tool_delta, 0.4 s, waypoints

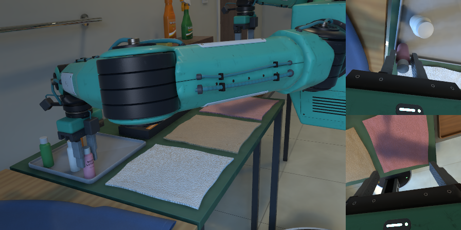R 269 184 1268, 0 100 0, 57 0 82, 110. L -238 364 734, 0 100 0, 48 0 88, 34. Base. Camera 1173, -2 33 94, 100 6 0

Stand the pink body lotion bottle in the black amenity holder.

R500500500500500500500 L500501500500500500492 B500500500
